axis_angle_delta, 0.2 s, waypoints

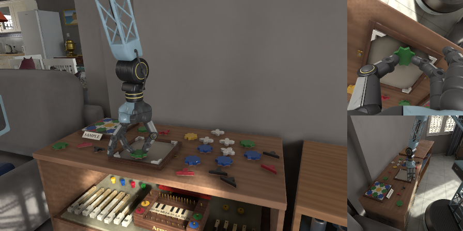R 499 -315 52, 0 2 -100, -5 100 2, 27, tips 0 -26 176, 30 95 176, 0 24 178, -30 95 176. Base. Camera -278 -477 422, 95 4 -31, 3 -100 -4

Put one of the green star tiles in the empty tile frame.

position: 0.0 0.0 -1.0; gripper: 1.2; thumb: 0.0 0.7 -0.2; index: 0.0 0.0 0.0; middle: 0.0 -1.4 -0.5; ring: 0.0 0.0 0.0
base: 0.1 0.0 0.0
